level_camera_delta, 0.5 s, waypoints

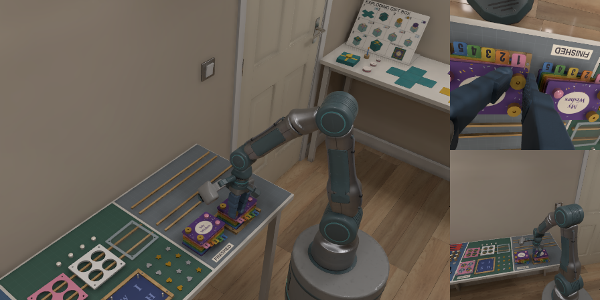R 79 1269 1273, -10 99 -9, -72 -14 -68, 21. Base. Camera 2148, 2 61 79, 100 -4 0

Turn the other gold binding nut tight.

R496500509500614501494 B500500500
